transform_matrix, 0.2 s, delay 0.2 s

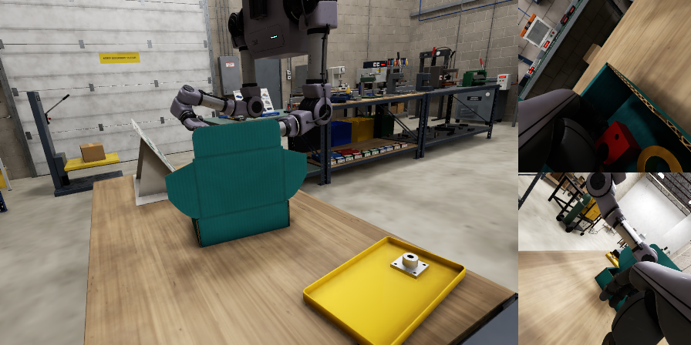R 328 -94 144, 8 30 -95, -25 93 27, 65, tips 15 7 125, 24 87 126, 5 87 126, -14 87 121, -37 88 109. L 457 281 37, 6 23 -97, -97 25 0, 34, tips 15 -21 124, 23 -70 125, 5 -70 125, -13 -70 121, -32 -65 109. Base. Camera 749 940 378, -51 -80 -30, -83 55 -7
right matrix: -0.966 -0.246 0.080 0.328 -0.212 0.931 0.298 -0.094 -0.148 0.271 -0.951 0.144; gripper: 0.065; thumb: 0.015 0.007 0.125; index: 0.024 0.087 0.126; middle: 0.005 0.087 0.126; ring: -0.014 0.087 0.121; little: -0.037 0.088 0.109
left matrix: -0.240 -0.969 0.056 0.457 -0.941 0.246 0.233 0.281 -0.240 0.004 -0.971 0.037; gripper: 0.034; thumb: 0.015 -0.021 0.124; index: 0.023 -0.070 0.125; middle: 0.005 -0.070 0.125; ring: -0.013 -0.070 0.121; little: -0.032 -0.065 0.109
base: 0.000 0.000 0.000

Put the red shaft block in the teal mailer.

right matrix: -0.966 -0.246 0.080 0.328 -0.212 0.931 0.299 -0.094 -0.148 0.271 -0.951 0.144; index: 0.024 0.086 0.126; little: -0.037 0.089 0.109
left matrix: -0.239 -0.969 0.059 0.457 -0.940 0.246 0.234 0.282 -0.241 0.000 -0.970 0.025; gripper: 0.019; thumb: 0.016 -0.039 0.120; index: 0.022 -0.060 0.123; middle: 0.005 -0.065 0.124; ring: -0.013 -0.067 0.120
